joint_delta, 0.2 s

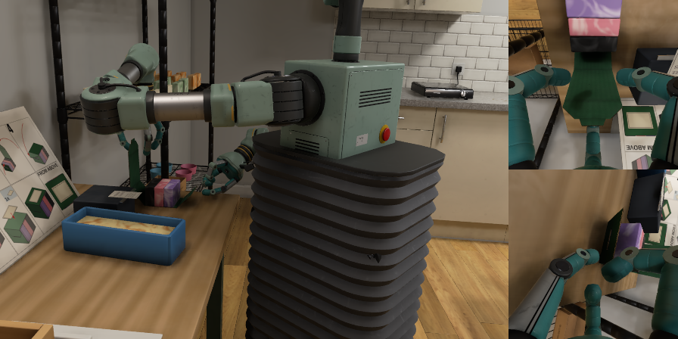R joints 37 18 -63 118 71 -65 51, 355 153 808, 5 86 -51, 70 33 63, 9, tips 0 0 146, 16 9 108, -17 9 109. L joints 81 53 -67 110 140 -136 85, 461 290 931, 1 0 -100, -93 37 0, 58, tips 0 37 139, 32 -18 139, -32 -19 139. Torso joints 290. Base. Camera -595 983 1258, 65 -70 -29, -73 -69 4

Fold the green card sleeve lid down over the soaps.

R500500500500500500500501t500500500i500500500m500500500 L526503470590535541574501t500500500i500500500m500500500 B500500500
